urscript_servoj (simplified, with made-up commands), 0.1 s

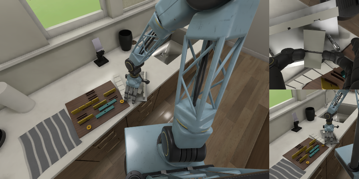R joints 5 20 27 135 -19 28 -114, 477 146 969, 0 0 -100, -88 47 0, 38, tips 0 -33 158, 30 97 176, 0 28 160, -30 98 176. Torso joints 538. Camera 10 196 1677, 55 -6 -83, -11 -99 0
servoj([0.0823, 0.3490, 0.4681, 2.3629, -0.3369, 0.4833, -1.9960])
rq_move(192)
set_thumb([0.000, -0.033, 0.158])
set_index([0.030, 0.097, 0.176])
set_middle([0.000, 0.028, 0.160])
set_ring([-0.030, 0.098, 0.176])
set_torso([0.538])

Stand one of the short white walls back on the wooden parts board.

servoj([0.0891, 0.3424, 0.4747, 2.3596, -0.3292, 0.4927, -2.0038])
rq_move(217)
set_thumb([0.000, -0.028, 0.156])
set_middle([0.000, 0.023, 0.158])
set_ring([-0.030, 0.097, 0.176])
